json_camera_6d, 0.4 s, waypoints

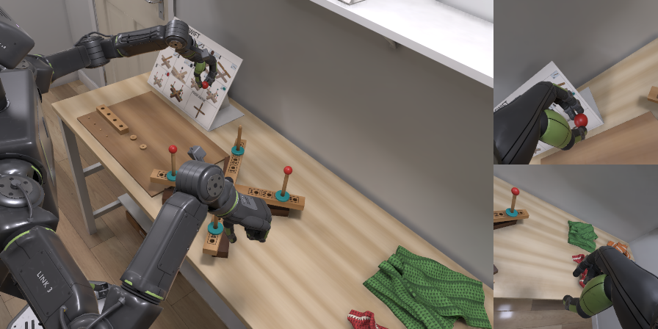R -3 146 884, -10 73 67, 94 -15 30, 22, tips 15 21 124, 15 73 125, 7 44 74, -9 40 66, -21 39 59. L -141 -274 1421, -11 73 67, -68 44 -59, 18, tips 15 -29 124, 24 -63 125, 6 -61 125, -10 -42 56, -22 -42 51. Base. Camera 1023, 9 -73 -67
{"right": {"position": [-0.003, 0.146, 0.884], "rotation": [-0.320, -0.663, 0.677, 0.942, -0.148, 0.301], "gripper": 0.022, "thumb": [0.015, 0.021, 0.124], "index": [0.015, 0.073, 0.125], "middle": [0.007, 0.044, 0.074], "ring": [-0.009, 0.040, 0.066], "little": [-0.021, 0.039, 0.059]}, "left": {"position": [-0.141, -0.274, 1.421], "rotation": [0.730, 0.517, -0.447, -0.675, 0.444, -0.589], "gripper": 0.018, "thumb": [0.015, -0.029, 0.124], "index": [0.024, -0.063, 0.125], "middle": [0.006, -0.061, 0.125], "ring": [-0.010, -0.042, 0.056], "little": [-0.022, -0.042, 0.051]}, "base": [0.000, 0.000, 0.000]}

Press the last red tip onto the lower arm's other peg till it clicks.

{"right": {"position": [-0.003, 0.147, 0.883], "rotation": [-0.320, -0.663, 0.677, 0.942, -0.148, 0.300], "gripper": 0.022, "thumb": [0.016, 0.022, 0.124], "index": [0.015, 0.073, 0.125], "middle": [0.007, 0.044, 0.074], "ring": [-0.009, 0.040, 0.066], "little": [-0.022, 0.039, 0.059]}, "left": {"position": [-0.032, -0.178, 1.341], "rotation": [0.563, 0.602, -0.566, -0.820, 0.321, -0.474], "gripper": 0.003, "thumb": [0.016, -0.038, 0.121], "index": [0.023, -0.058, 0.124], "middle": [0.006, -0.057, 0.123], "ring": [-0.011, -0.042, 0.056], "little": [-0.021, -0.041, 0.052]}, "base": [0.000, 0.000, 0.000]}
